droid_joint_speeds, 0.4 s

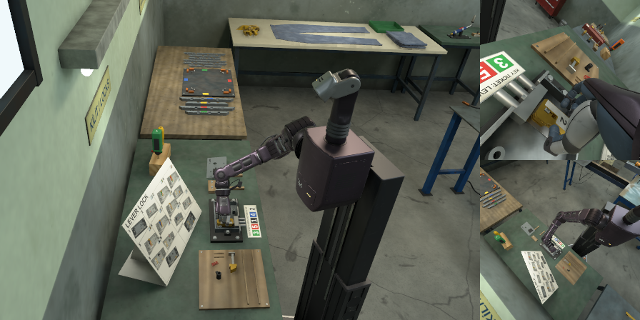R joints -20 47 -1 80 92 -66 -103, 249 -338 24, -1 2 -100, 23 97 2, 19, tips 14 17 91, 14 61 92, 6 37 58, -8 35 50, -18 34 46. Torso joints 927. Base. Camera 721 871 1270, -32 -75 -58, -94 34 7

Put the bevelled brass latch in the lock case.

[-0.12, 0.08, 0.08, 0.20, 0.03, 0.00, 0.13, 0.76, 0.000, 0.000, 0.000, 0.000, 0.000, 0.000, 0.000, -0.001, 0.007, 0.000, -0.002, 0.007, 0.000, 0.001, 0.002, 0.000, 0.000, 0.000, 0.000]
